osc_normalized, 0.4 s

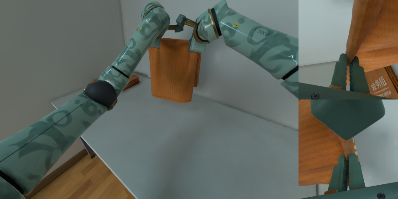R 777 48 417, 88 28 -37, 40 -6 91, 5. L 799 208 417, 90 21 -39, -41 7 -91, 7. Base. Head 20 36. Camera 193 30 507, 76 28 -58, 34 -94 0

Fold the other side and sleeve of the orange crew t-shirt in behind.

[0.000, 0.000, 0.000, 0.000, 0.000, 0.000, 0.93, 0.000, 0.000, 0.000, 0.000, 0.000, 0.000, 0.87, 0.159, 0.394, -0.030, 0.000, 0.000]
